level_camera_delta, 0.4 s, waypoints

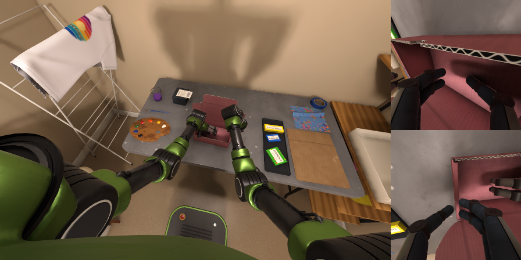R 242 777 516, -1 96 28, -97 -8 24, 8, tips 0 -13 146, 12 14 147, -12 12 147. L 113 855 548, 65 76 1, -71 60 37, 38, tips 0 28 145, 12 -27 146, -12 -28 146. Base. Camera 1650, 0 83 56, 100 0 0

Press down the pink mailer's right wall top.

R499510501500500500499t500500500i500499500m500501500 L501510499499500500519t500518502i500500500m500500500 B500500501
